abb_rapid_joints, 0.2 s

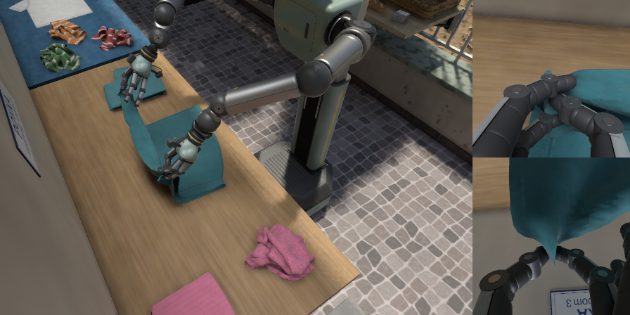R joints 109 30 -112 82 -49 -21 50, 806 -182 1112, 76 0 -65, 1 100 1, 1, tips 0 -10 145, 23 81 144, 0 8 146, -23 78 145. L joints 101 25 -122 75 -34 -22 -132, 830 178 1003, 76 -1 -65, -1 -100 0, 0, tips 0 6 140, 23 16 138, 0 -10 149, -23 15 139. Torso joints 758. Base. Camera 1011 871 1898, -36 -53 -77, -83 56 -1
T_ROB_R: MoveAbsJ [109.3,30.0,-112.2,82.1,-49.1,-20.8,50.3], vmax, fine, tool0;
T_ROB_R: g_MoveTo 1.0;
T_ROB_R: Set_thumb [0.0,-10.5,144.6];
T_ROB_R: Set_index [23.0,81.0,144.2];
T_ROB_R: Set_middle [0.0,8.2,146.2];
T_ROB_R: Set_ring [-23.0,77.5,145.0];
T_ROB_L: MoveAbsJ [101.0,24.9,-121.9,74.5,-33.9,-22.0,-132.1], vmax, fine, tool0;
T_ROB_L: g_MoveTo 0.0;
T_ROB_L: Set_thumb [0.0,5.7,140.3];
T_ROB_L: Set_index [23.0,15.8,138.3];
T_ROB_L: Set_middle [0.0,-9.6,149.1];
T_ROB_L: Set_ring [-23.0,15.0,138.5];
Set_torso [758.3];
Set_base [0.0,0.0,0.0];

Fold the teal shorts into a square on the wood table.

T_ROB_R: MoveAbsJ [108.7,32.4,-112.4,88.2,-48.8,-25.3,52.4], vmax, fine, tool0;
T_ROB_R: g_MoveTo 0.0;
T_ROB_R: Set_thumb [0.0,21.4,124.3];
T_ROB_R: Set_index [23.0,80.7,144.4];
T_ROB_R: Set_middle [0.0,-36.1,111.6];
T_ROB_R: Set_ring [-23.0,77.1,144.6];
T_ROB_L: MoveAbsJ [100.6,26.7,-122.9,78.7,-31.0,-26.8,-132.1], vmax, fine, tool0;
T_ROB_L: Set_thumb [0.0,-11.5,128.0];
T_ROB_L: Set_index [23.0,15.5,137.8];
T_ROB_L: Set_middle [0.0,15.9,136.5];
T_ROB_L: Set_ring [-23.0,15.6,138.1];
